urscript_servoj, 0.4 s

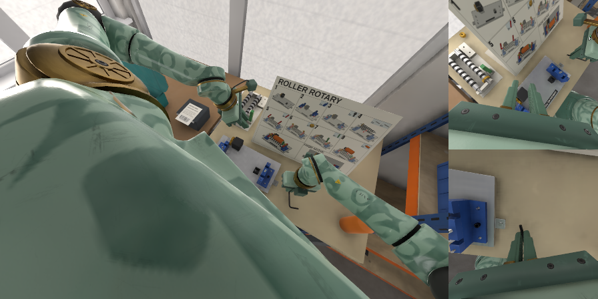R joints 60 7 -102 80 -144 84 16, 364 5 42, 1 -1 -100, 65 -76 1, 5. L joints 48 82 -78 133 -146 50 8, 355 278 200, 44 -30 -85, -67 -74 -9, 22. Torso joints 495. Base. Head 50 62. Camera 66 50 663, 30 36 -88, 77 -64 0
servoj([1.0557, 0.1289, -1.7809, 1.3959, -2.5196, 1.4721, 0.2829]) # right
rq_move(245) # right
servoj([0.8411, 1.4256, -1.3688, 2.3221, -2.5515, 0.8642, 0.1361]) # left
rq_move(205) # left
set_torso([0.495])
set_base([0.000, 0.000, 0.0000])
set_head([0.8761, 1.0816])

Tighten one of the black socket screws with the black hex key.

servoj([1.0897, 0.1141, -1.5952, 1.2981, -2.3209, 1.6340, 0.4327]) # right
rq_move(254) # right
servoj([0.8678, 1.3862, -1.3879, 2.3495, -2.6129, 0.7732, -0.2591]) # left
